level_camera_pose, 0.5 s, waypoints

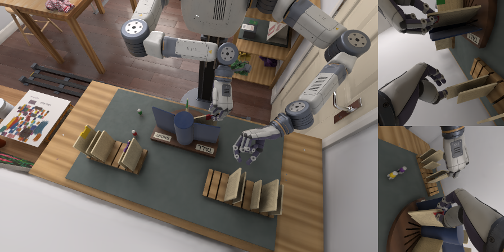R 94 621 359, -36 92 -17, 26 -7 -96, 0, tips 15 39 124, 24 54 125, 6 54 125, -10 43 56, -22 42 51. L 180 606 178, -34 50 -80, 94 8 -34, 16, tips 15 -31 124, 24 -62 126, 6 -63 125, -10 -40 66, -21 -39 60. Base. Camera 1678, -1 89 45, 100 1 0
R524655340464592483526493404000t500500500i500500500m500500500r500500500l500500500 L545651294466550420594508466016t500500500i500500500m500500500r500500500l500500500 B500500500

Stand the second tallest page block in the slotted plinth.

R524658340463591483526493404000t501514495i498492497m499492496 L542656288467550420594507466016t500499500
